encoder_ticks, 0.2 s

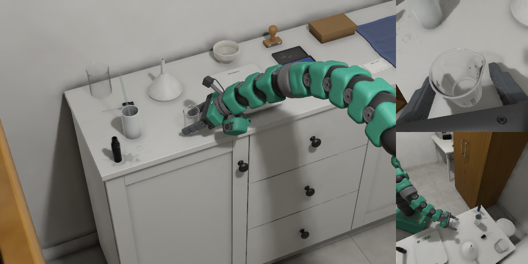R joints -4 23 22 13 -123 -10 -97, 845 -213 28, 78 15 -60, 19 -98 0, 72. Torso joints 274. Camera 227 1124 1339, 30 -67 -68, -93 -38 -3
1998,2312,2297,2192,644,1929,950,72,274

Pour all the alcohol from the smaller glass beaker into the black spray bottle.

2006,2295,2307,2207,624,1936,924,72,274
